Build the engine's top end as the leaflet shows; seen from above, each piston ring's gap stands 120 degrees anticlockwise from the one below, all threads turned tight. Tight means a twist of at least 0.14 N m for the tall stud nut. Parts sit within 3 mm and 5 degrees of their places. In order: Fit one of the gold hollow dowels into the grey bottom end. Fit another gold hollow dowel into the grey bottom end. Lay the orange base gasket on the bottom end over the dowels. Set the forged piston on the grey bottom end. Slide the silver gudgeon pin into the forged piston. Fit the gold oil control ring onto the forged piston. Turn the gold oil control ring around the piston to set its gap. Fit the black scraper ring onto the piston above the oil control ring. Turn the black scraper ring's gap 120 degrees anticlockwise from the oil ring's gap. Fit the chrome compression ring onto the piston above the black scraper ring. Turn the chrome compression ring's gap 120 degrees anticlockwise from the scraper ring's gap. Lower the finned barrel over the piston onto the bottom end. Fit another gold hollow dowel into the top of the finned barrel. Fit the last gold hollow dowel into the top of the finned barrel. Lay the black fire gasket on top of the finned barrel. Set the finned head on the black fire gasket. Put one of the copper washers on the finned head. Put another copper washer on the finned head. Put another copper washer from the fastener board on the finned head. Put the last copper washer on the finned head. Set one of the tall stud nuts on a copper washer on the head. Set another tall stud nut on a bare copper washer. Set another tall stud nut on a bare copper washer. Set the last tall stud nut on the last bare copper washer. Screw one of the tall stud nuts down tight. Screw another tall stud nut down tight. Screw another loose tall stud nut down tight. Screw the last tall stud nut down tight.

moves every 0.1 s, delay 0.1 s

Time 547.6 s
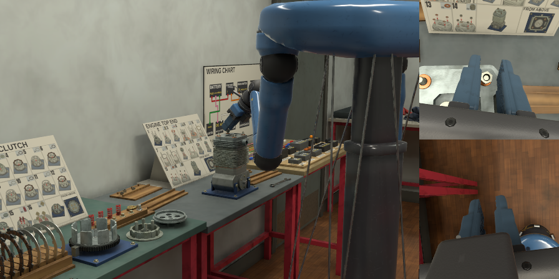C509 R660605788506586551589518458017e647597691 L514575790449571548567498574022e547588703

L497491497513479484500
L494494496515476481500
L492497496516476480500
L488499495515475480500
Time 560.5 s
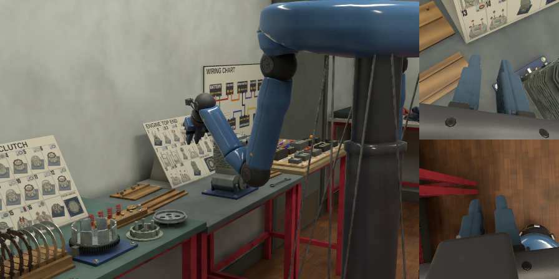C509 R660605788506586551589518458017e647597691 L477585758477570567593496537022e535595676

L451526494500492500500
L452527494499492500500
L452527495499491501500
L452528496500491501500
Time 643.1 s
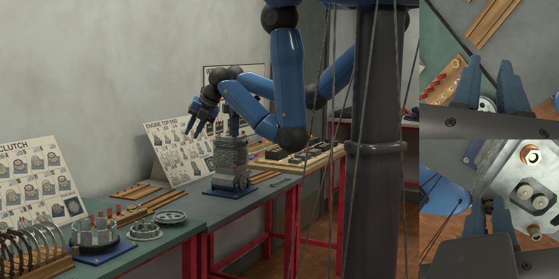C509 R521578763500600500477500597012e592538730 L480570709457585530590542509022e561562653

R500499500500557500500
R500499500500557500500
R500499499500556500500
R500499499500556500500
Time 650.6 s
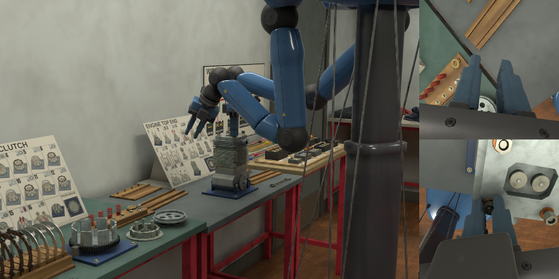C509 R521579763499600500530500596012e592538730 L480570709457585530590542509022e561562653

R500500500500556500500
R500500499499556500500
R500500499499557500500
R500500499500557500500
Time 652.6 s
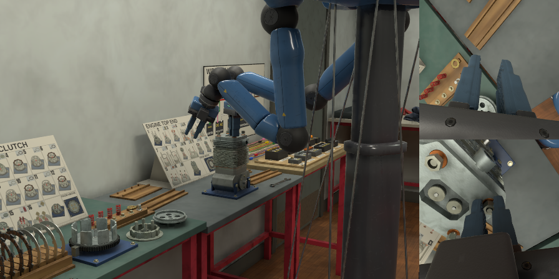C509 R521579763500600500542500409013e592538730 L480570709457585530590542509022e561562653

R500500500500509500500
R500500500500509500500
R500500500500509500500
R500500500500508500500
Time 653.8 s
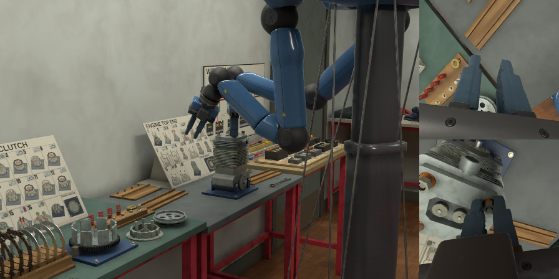C509 R521579763500600500506500400014e592538730 L480570709457585530590542509022e561562653

R501500500500507500500
R501500500500505500500
hold
hold
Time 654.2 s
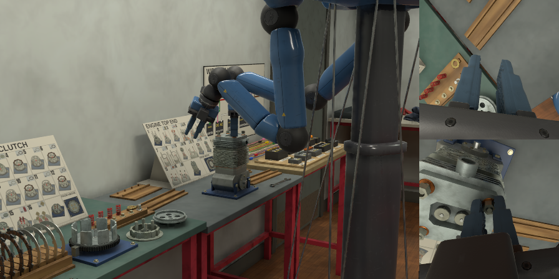C509 R521579763500600500497500400014e592538730 L480570709457585530590542509022e561562653

hold
hold
R500499500500500500510
R500499500500500500507
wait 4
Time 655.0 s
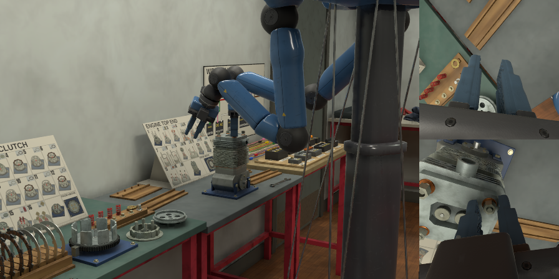C509 R521579763500600500497500400021e592538730 L480570709457585530590542509022e561562653

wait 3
R501491499
R500484500500497500500
R499485500500488501500
R499490500501477502500
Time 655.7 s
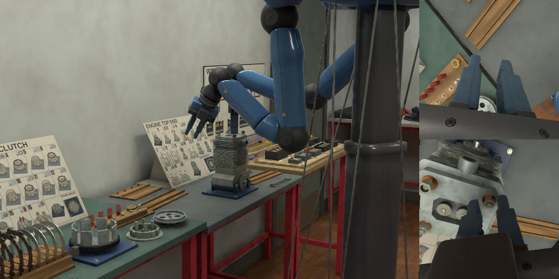C509 R521575763500600500499500400021e591537731 L480570709457585530590542509022e561562653

R498492501502466502500
R498492502503458502500
R497491502503453502500
R496492503503450501500
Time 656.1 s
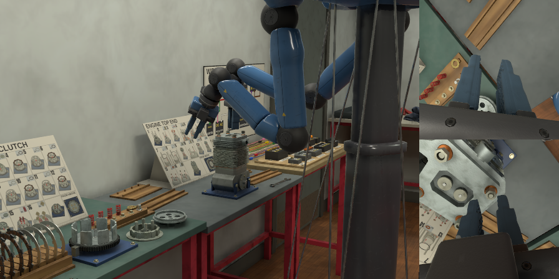C509 R520571763496600502546503411021e591537731 L480570709457585530590542509022e561562653

R495492503503449500500
R495493503503449499500
R495494503503449498500
R495495503502449497500
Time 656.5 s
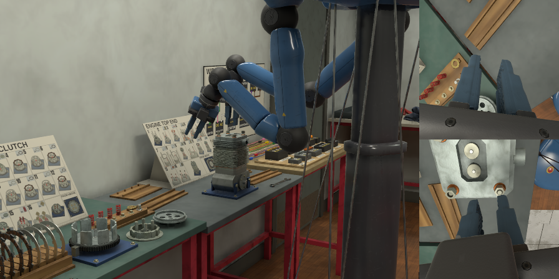C509 R518568764494600502595506469021e590536731 L480570709457585530590542509022e561562653

R494495503501449497500
R494497504500450497500
R494498504500450497500
R494498504500449497500
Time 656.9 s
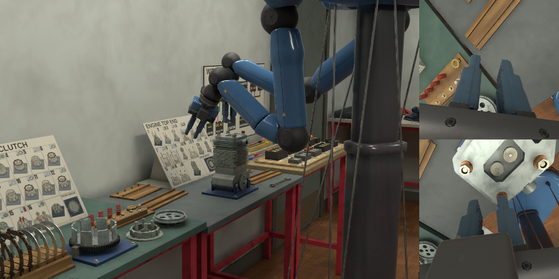C509 R515566766497600501589502545021e586531733 L480570709457585530590542509022e561562653

R494498504500449498500
R493499504500449500500
R493501504500449501500
R494501504500449500500
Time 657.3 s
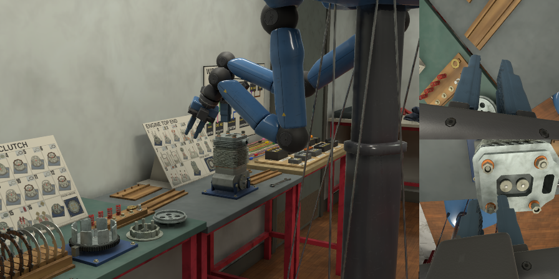C509 R512566768500600500531500595021e583526735 L480570709457585530590542509022e561562653

R494502504500449500500
R494503504500449500500
R494504504501449501500
R494504503501449501500
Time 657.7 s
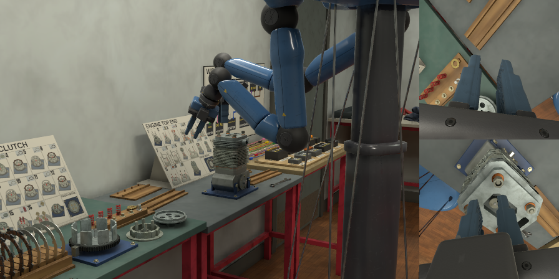C509 R509567770500600499455501589021e580523736 L480570709457585530590542509022e561562653

R495505503500449500500
R496506503500449500500
R496507502500451500500
R497507501500454500500
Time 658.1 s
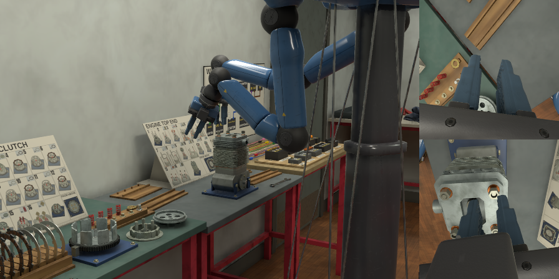C509 R507569771500600500405500531021e579520737 L480570709457585530590542509022e561562653

R498506501500461501500
R499505501500469501500
R499505501500476500500
R499503501500481500500
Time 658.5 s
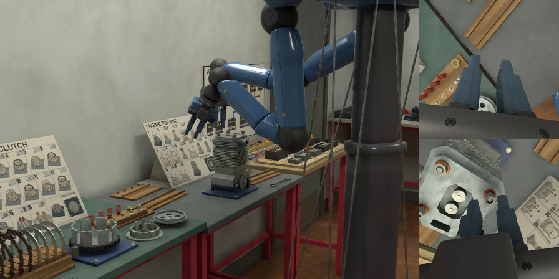C509 R506572772500600499404500472021e578519738 L480570709457585530590542509022e561562653

R500502500500486500500
R500502500500490500500
R500502500501494500500
hold
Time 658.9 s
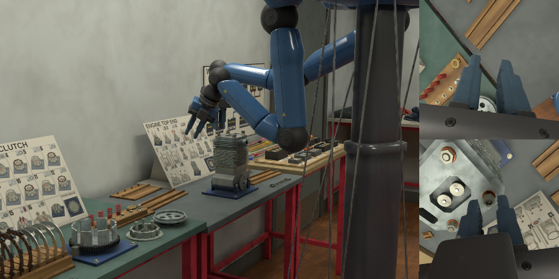C509 R506574772500600499413500450021e578518738 L480570709457585530590542509022e561562653

hold
hold
R500500499499508500500
R500502499499516500500
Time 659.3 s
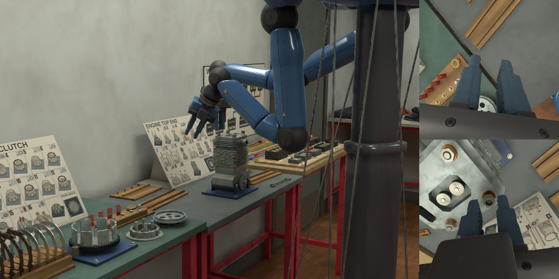C509 R506574772500600500413500450021e578518738 L480570709457585530590542509022e561562653

R501503500500522500500
R501504500500527500500
R500503500500527500500
R500503500500522500500
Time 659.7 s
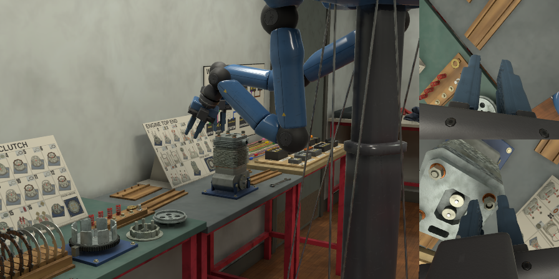C509 R506575772500600499401500484021e578519738 L480570709457585530590542509022e561562653

R501506500500513500500
R501508500500506500479
R500505500
hold
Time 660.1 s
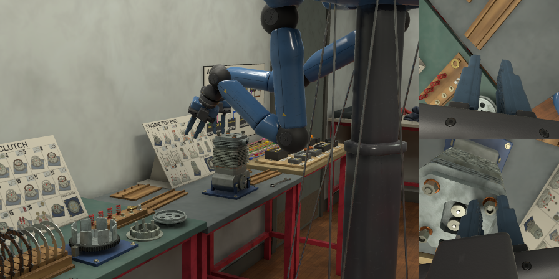C509 R506578772500600499400500502021e578519738 L480570709457585530590542509022e561562653

hold
hold
hold
R500499499500504500500
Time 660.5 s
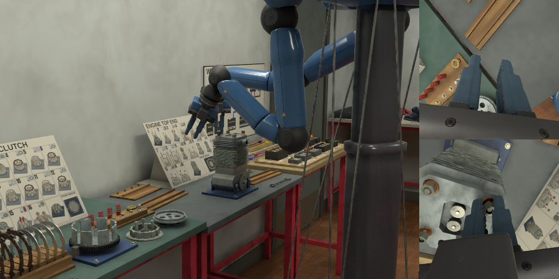C509 R506578772500600499400500502012e578519738 L480570709457585530590542509022e561562653

R500499499500523500500
R500499499500544500500
R500499499500553500500
R500499500500555500500
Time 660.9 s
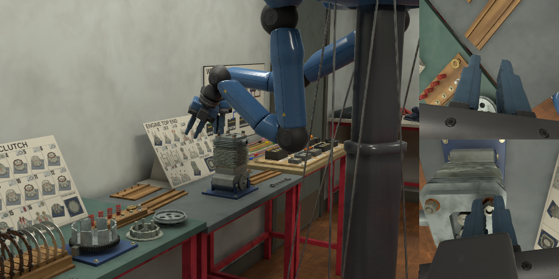C509 R506578772500600500411500546012e578519738 L480570709457585530590542509022e561562653

R500499500500556500500
R500499500500556500500
R500499499500555500500
R500499499499555500500
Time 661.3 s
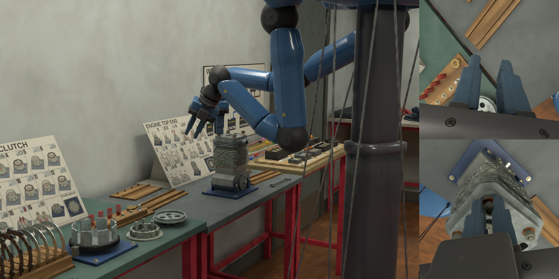C509 R506578772499600500476500597012e578519738 L480570709457585530590542509022e561562653

R500499499499555500500
R500499499500555500500
R500499499500555500500
R500499499499556500500
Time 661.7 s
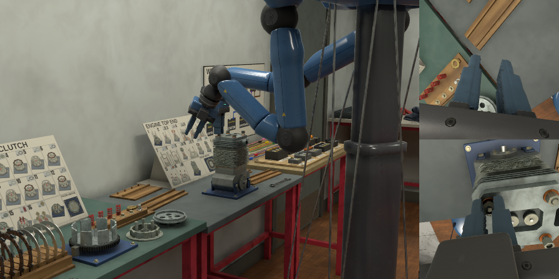C509 R506578772499600500557500582012e579519737 L480570709457585530590542509022e561562653

R500499499499556500500
R500499499499555500500
R500499499500555500500
R500499499500555500500
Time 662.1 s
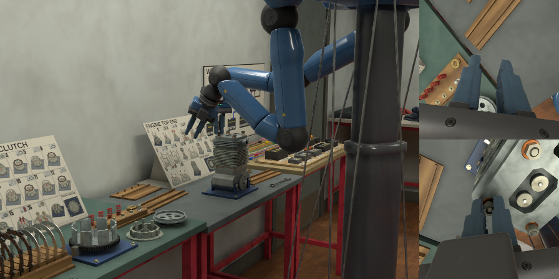C509 R506578772500600500599500511012e578519738 L480570709457585530590542509022e561562653

R500499499499555500500
R500499499499556500500
R500498499500556500500
R500498499500555500500
